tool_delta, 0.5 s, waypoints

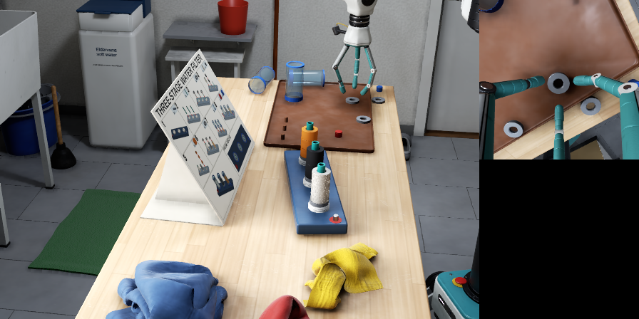R 356 775 1995, 0 100 -1, 96 0 28, 52, tips 0 -33 200, 28 16 199, -28 17 200. Base. Camera 1642, 0 46 89, 100 0 0

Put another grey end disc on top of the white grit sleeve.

R500499530499501500501t500500500i500500500m500500500 B500500500
